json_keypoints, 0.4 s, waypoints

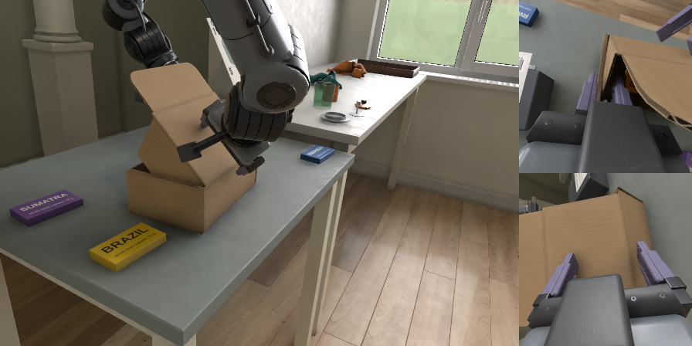R 92 3 127, -60 61 -52, 70 10 -71, 94. L -30 106 128, 72 10 -69, 12 -99 -1, 26. Base. Camera 453 -542 357, -43 81 -39, 87 49 8
{"right": {"points": [165.0, -69.8, 188.7, 52.4, -2.7, 166.9, 132.5, 8.7, 86.6]}, "left": {"points": [-116.9, 94.4, 210.6, -27.7, 83.3, 127.9, -33.2, 128.6, 128.5]}, "base": [0.0, 0.0, 0.000]}

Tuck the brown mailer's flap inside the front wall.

{"right": {"points": [163.9, -69.4, 188.9, 51.3, -2.4, 167.0, 131.4, 9.0, 86.7]}, "left": {"points": [-151.6, 145.5, 235.7, -68.8, 100.7, 157.1, -73.7, 148.5, 141.0]}, "base": [-0.1, 0.1, 0.000]}
